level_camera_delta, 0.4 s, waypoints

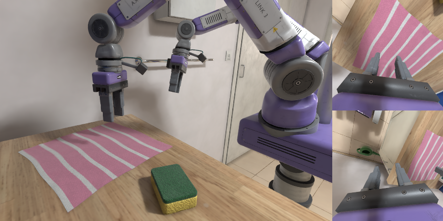R 35 143 722, -17 96 -21, -28 -25 -93, 44. L -147 175 501, 0 100 0, -30 0 -95, 43. Camera 1178, 0 31 95, 100 -1 0

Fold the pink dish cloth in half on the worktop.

R425517416493457527500 L446504441500455501500
